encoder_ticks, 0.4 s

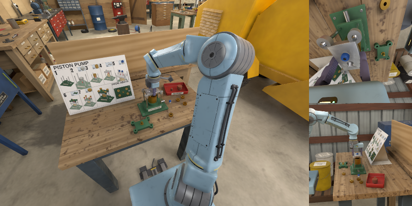R joints 45 25 52 103 -43 74 -95, 515 -49 141, 0 0 -100, -100 0 0, 55. Torso joints 380. Base. Camera 17 153 572, 67 -28 -69, -38 -92 0
2558,2330,2642,3223,1561,2886,962,55,380,0,0,2048

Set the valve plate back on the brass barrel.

2548,2347,2630,3250,1557,2839,996,42,380,0,0,2048
